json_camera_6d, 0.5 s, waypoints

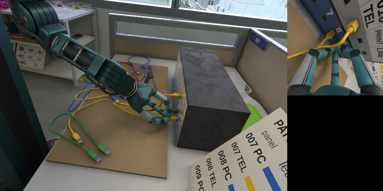R 76 68 595, 76 58 29, 22 19 -96, 4, tips 0 -12 153, 7 4 150, -10 6 153. Base. Camera 442, 7 -82 -57
{"arm": {"position": [0.076, 0.068, 0.595], "rotation": [0.611, -0.792, -0.018, 0.217, 0.189, -0.958], "gripper": 0.004, "thumb": [0.000, -0.012, 0.153], "index": [0.007, 0.004, 0.150], "middle": [-0.010, 0.006, 0.153]}, "base": [0.000, 0.000, 0.000]}

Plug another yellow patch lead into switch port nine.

{"arm": {"position": [0.088, 0.067, 0.593], "rotation": [0.611, -0.792, -0.016, 0.219, 0.188, -0.957], "gripper": 0.000, "thumb": [0.000, -0.005, 0.149], "index": [0.003, 0.002, 0.148], "middle": [-0.002, 0.001, 0.148]}, "base": [0.000, 0.000, 0.000]}
